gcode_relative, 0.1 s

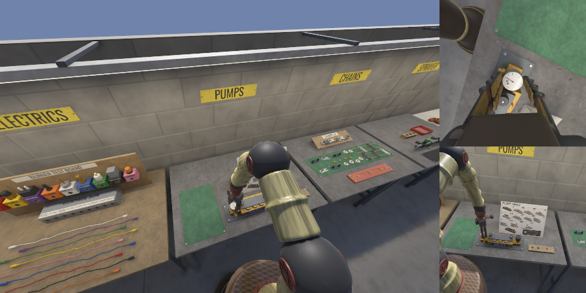R 500 133 102, 0 0 -100, 67 74 0, 50. Base. Camera 61 198 1058, 72 5 -69, 7 -100 0

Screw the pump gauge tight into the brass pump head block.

G91 G1 X0.0 Y0.0 Z0.0 A0.0 B0.0 C-0.9 S41.1
